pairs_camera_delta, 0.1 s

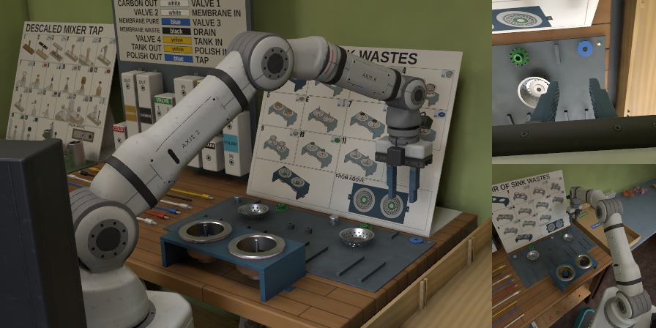R 339 66 1450, 5 95 29, 77 15 -62, 38. Camera 618, -5 -95 -29

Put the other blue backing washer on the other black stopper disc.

position x=+31 y=+26 z=+13 rotation rx=+0.1 ry=+0.1 rz=-0.3
